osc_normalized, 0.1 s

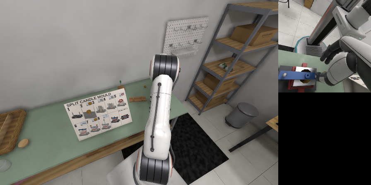R 376 -356 138, 4 0 -100, -80 60 -3, 43, tips 27 31 178, 34 95 178, 9 96 178, -14 57 94, -30 55 85. Base. Head -36 45. Camera -2 118 842, 57 -42 -70, -59 -81 0

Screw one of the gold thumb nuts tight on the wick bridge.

[0.066, 0.023, 0.004, -0.006, 0.008, 0.048, 0.47, -0.067, -0.009, 0.003, 0.000, 0.000, 0.000, 0.000, 0.000, 0.000, 0.000, 0.000, 0.000, 0.000, 0.000, 0.000, -0.001, -0.002, 0.000, 0.000, 0.000]
